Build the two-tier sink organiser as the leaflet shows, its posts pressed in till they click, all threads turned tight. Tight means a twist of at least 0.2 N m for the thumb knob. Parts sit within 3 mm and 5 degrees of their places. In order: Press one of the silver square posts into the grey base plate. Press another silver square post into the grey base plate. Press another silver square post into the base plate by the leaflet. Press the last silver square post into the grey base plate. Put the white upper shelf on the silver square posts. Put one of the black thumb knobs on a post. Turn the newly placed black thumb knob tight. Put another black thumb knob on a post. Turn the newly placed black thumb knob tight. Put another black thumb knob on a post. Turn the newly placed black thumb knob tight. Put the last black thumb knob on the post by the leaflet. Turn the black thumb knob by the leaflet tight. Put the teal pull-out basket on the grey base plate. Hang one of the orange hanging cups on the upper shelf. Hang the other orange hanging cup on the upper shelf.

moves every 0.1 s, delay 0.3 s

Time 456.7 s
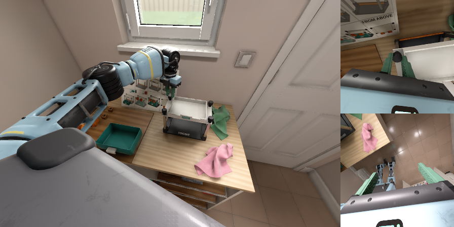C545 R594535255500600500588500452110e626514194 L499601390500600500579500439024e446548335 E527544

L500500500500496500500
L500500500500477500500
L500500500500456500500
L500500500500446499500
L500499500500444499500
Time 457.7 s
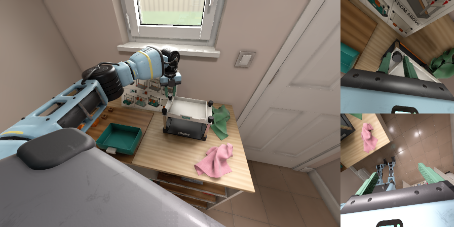C545 R594535255500600500588500452110e626514194 L500601390500600500592500540033e446547335 E527544

L500501500500444500500
L500500500500444500500
L500499500500444500500
L500500500500444500500
L500500500500445500500
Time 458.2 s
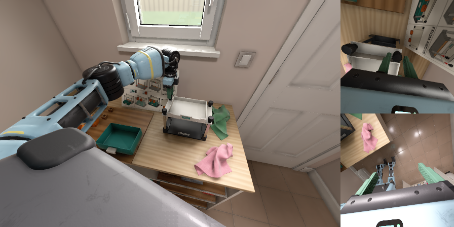C545 R594535255500600500588500452110e626514194 L500601390500600500512500599033e446548335 E527544

L500500500499445500500
L500500500499444500500
L500500500500444500500
L500500500500445500500
L500500500500444500500
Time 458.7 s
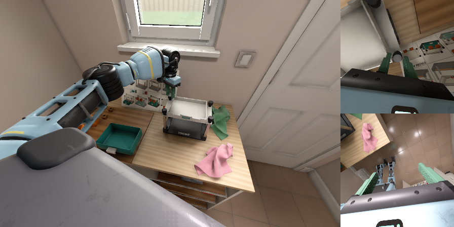C545 R594535255500600500588500452110e626514194 L499601390500600500420500560033e446548335 E527544

L500500500500445500500
L500500500500444500500
L500500500500444500500
L500500500499444500500
L500500500499444500500
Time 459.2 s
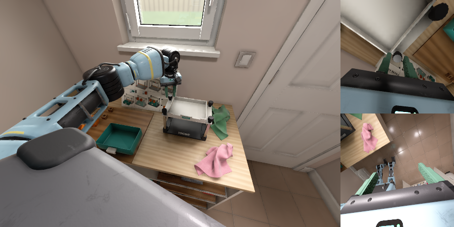C545 R594535255500600500588500452110e626514194 L500601390500600500408500461033e445549335 E527544

L500500500500444500500
L500500500500444500500e499497501
L500500500499445500500
L500500500499447500500
L500500500500467500500
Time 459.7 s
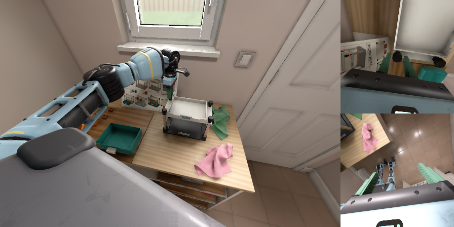C545 R594535255500600500588500452110e626514194 L500601390500600500487500401033e445548335 E527544

L500500500500488500500
hold
L500500500500500500481
hold
hold
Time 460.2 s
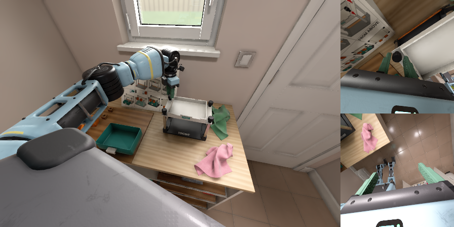C545 R593535255500600500588500452110e626514194 L499601390500600500547500412033e445548335 E527544

hold
L500500500500505500500
L500500500500524500500
L500500500500544500500
L500500500500554500500
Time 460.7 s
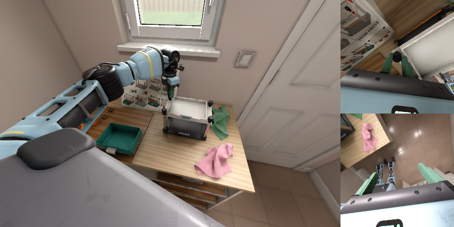C545 R593535255500600500588500452110e626514194 L499601390500600500546500411024e445548335 E527544

L500500500501555500500
L500500500501556500500
L500500500501556500500
L500500500501556500500
L500500501501555500500
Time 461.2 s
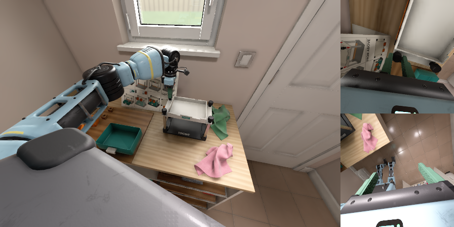C545 R593535255500600500588500452110e626514194 L499601390500600500463500407024e446548335 E527544

L500500501500555499500
L500500501500555499500
L500500501501556499500
L500500501501557499500
L501500501501556499500
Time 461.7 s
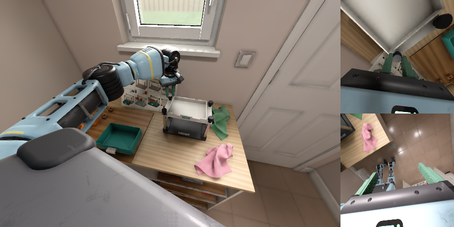C544 R593535255500600500588500452110e626514194 L499601390500600499401500484024e446548335 E527544

L501500501500555499500
L501500501500555499500
L501500500501556499500
L501500500500556499500
L501500500500555500500
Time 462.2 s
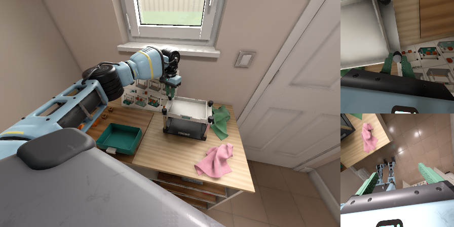C544 R594535255500600500588500452110e626514194 L499601390500600500437500578024e446548335 E527544

L501500500501555500500
L501500500500556500500
L501500500500556500500
L501500500501556499500
L501500499500556499500
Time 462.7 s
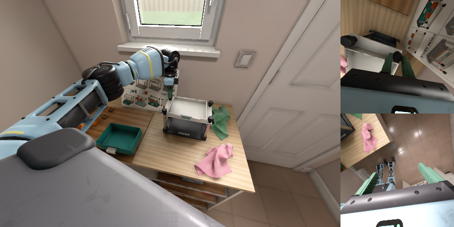C545 R594535255500600500588500452110e626514194 L499601390500600500535500594024e446548335 E527544

L501500499500556500500
L501500499500556500500
L501500499500555500500
L500500499500556499500
L500500499500553499500
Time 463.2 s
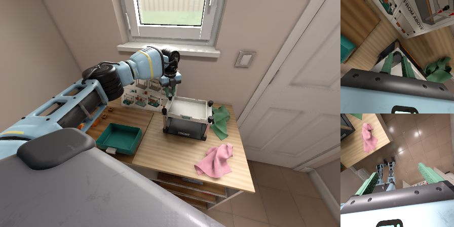C545 R594535255500600500588500452110e626514194 L499601390500600500599500516024e446547335 E527544

L500500499500533500500
L500500499500512500500
hold
hold
L500500499500499500510
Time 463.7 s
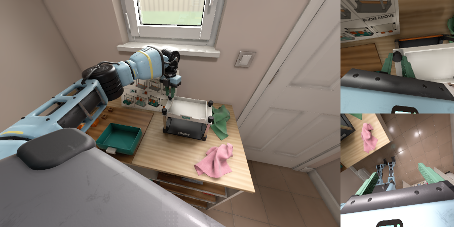C545 R593535255500600500588500452110e626514194 L499601390500600500580500440024e445547335 E527544

L500500499500499500509
hold
hold
L500500501500496500500
L500500501500477500500
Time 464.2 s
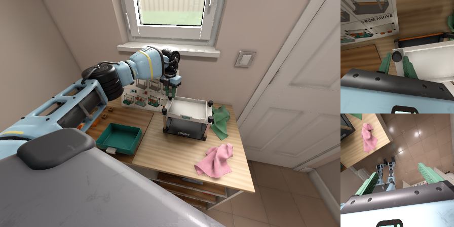C545 R593535255500600500588500452110e626514194 L500601390500600500580500440033e445547335 E527544

L500500500499456500500
L500500500499446500500
L500500500500445500500
L500499500500444500500
L500499500500444500500e498497499
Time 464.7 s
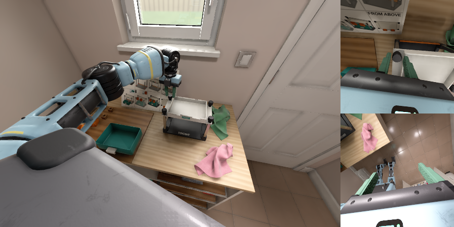C545 R593535255500600500588500452110e626514194 L499601390500600500598500479033e446548335 E527544

L500500500500444500500
L500500500500445500500
L499500500499444500500
L500500500500445500500
L500500500500444500500
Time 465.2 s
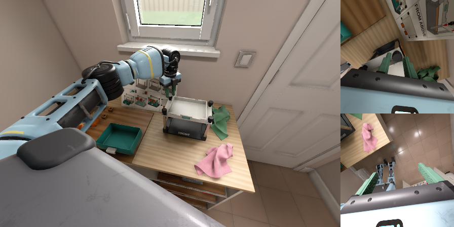C544 R594535255500600500588500452110e626514194 L499601390500600500567500574033e446547335 E527544

L500500500500444500500
L499500500500445500500
L500501500500444500500
L500500500500444499500
L500500500500444499500
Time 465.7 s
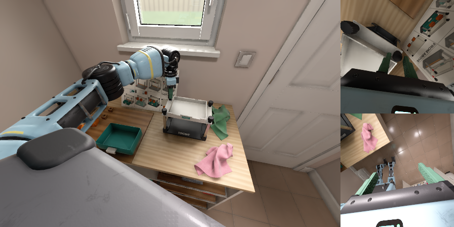C545 R594535255500600500588500452110e626514194 L499601390500600500470500595033e445547335 E527544

L500500500499444500500
L501500500499444500500
L501500500500444500500
L500500500500444500500
L499500500499444500500
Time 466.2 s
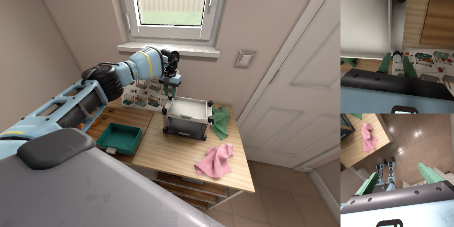C545 R594535255500600500588500452110e626514194 L499601390500600500402500522033e446548335 E527544

L499500500499445500500
L500500500500445500500
L500500500500444500500e500497501
L500500500499444500500
L500499500499444500500
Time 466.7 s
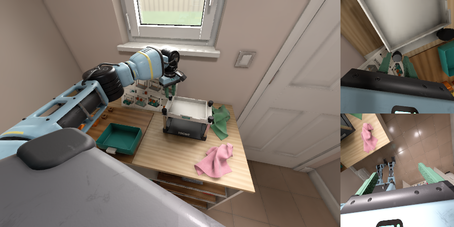C545 R594535255500600500588500452110e626514194 L499601390500600500432500427033e445549335 E527544

L500500499499444500500
L500500500500449500500
L500500500500467500500
hold
hold
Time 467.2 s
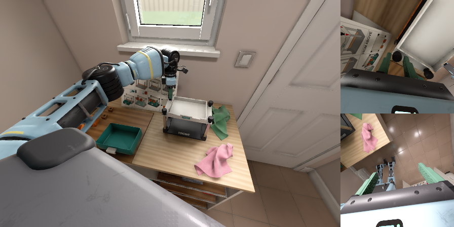C545 R594535255500600500588500452110e626514194 L499601390500600500528500404033e445548335 E527544

L500500500500500500481
hold
hold
hold
L500500500500504500500
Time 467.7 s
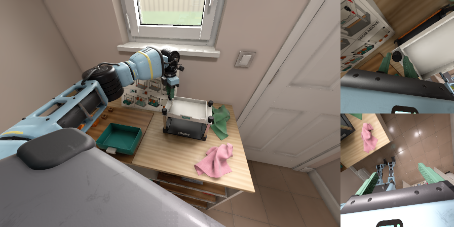C545 R594535255500600500588500452110e626514194 L499601390500600500546500411026e445548335 E527544

L500500500500524500500
L500500500500544500500
L500500500500554500500
L501500500501556500500
L501500500501556500500
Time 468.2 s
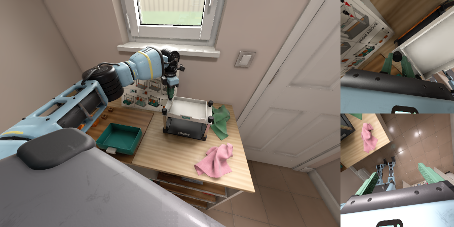C545 R594535255500600500588500452110e626514194 L499601390500600500524500403024e445548335 E527544

L500500500501555500500
L500500500501556500500
L501500500501556500500
L501500500500556500500
L500500500500556499500
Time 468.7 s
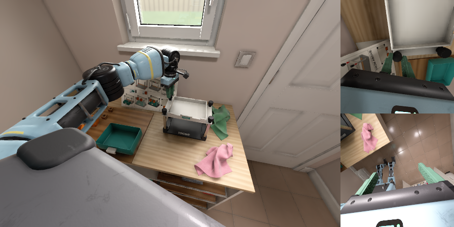C545 R594535255500600500588500452110e626514194 L499601390500600500429500430024e445548335 E527544

L500500500500556499500
L500500500500556500500
L500500500500555499500
L500500500500555499500
L500500500501556499500
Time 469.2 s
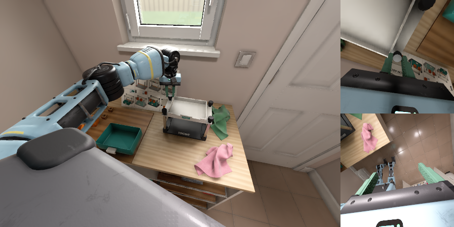C545 R594535255500600500588500452110e626514194 L499601390499600500404500527024e446548335 E527544

L500500500500556499500
L500500500500556500500
L500500500500556500500
L500500500500555500500
L500500500501556500500
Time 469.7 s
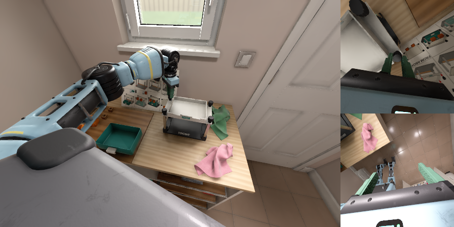C545 R594535255500600500588500452110e626514194 L499601390500600500475500597024e445548335 E527544

L500500500501556500500
L500500500501555500500
L501500500500556500500
L500500500500556500500
L500500500501556499500
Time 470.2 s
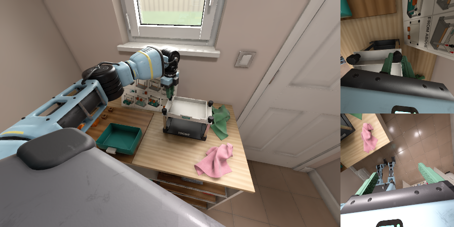C545 R594535255500600500588500452110e626514194 L499601390500600500570500571024e445548335 E527544

L500500500501556499500
L500500500500556500500
L500500500500552500500
L500500500500533500500
hold
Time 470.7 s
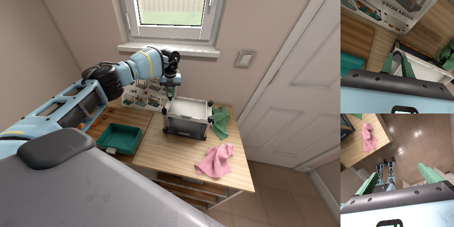C545 R594535255500600500588500452110e626514194 L499601390500600500597500475024e445548335 E527544

hold
hold
L500500500500500500510
L500500500500500500509
hold
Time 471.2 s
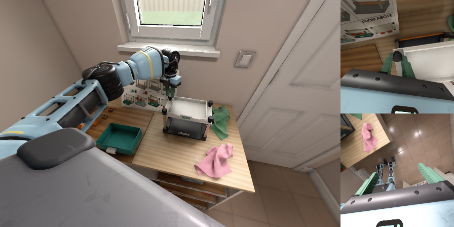C545 R594535255500600500588500452110e626514194 L499601390500600500580500440024e445548335 E527544

hold
L500500500500488500500
L500499500500468500500
L500499500500454500500
L500499500500449500500
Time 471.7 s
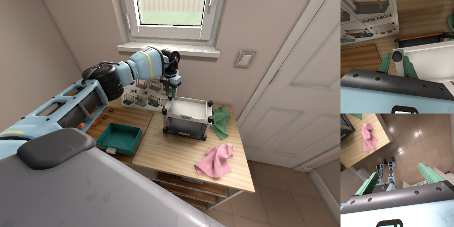C545 R594535255500600500588500452110e626514194 L499601390500600500583500445033e445548335 E527544

L500500500499448499500
L501500500499449499500
L500500500500449500500e500497500
L500500500500448500500
L500500500500448500500
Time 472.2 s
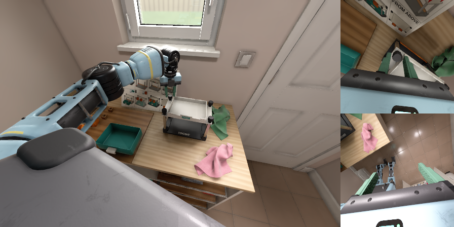C545 R594535255500600500588500452110e626514194 L499601390500600500594500533033e445548335 E527544

L500501500499448500500
L500500500500448500500
L500500500500449500500
L500500500500449500500
L500500500499449500500
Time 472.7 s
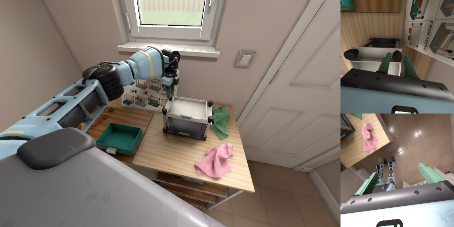C545 R594536255500600500588500452110e626514194 L500601390500600500526500597033e445547335 E527544

L500500500499460500500
L500500500500481500500
hold
hold
L500500500500500500467
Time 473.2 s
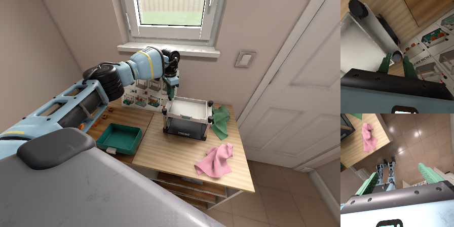C545 R594535255500600500588500452110e626514194 L499601390500600500454500589033e446548335 E527544

hold
hold
hold
L500500500500513500500
L500500500500535500500
L500500500500550500500
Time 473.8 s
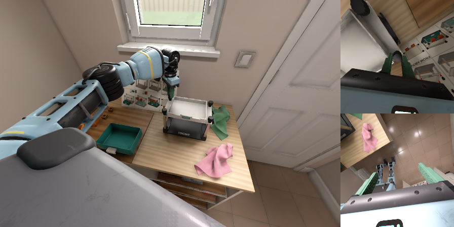C545 R594535255500600500588500452110e626514194 L499601390500600500453500588024e446548335 E527544

L500500500501555500500
L500500500501556500500
L500500500500556500500
L500500500500556500500
L500500500501556500500
